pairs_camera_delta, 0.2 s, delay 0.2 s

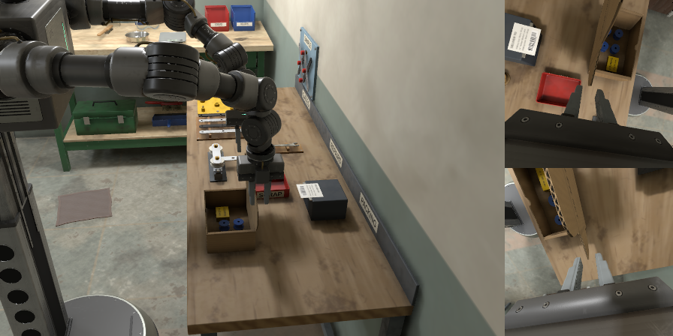R 18 79 1198, -2 84 54, 99 -5 11, 25. L -24 -62 1483, 4 99 10, -99 5 -11, 25. Base. Camera 1742, 1 -86 -52

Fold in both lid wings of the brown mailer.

R: position x=-2 y=-2 z=+0 rotation rx=+0.0 ry=+0.2 rz=-0.1 | L: position x=+1 y=+6 z=+0 rotation rx=-0.1 ry=+0.1 rz=-0.4 | base forward=+0 left=+0 turn_left=+0.0
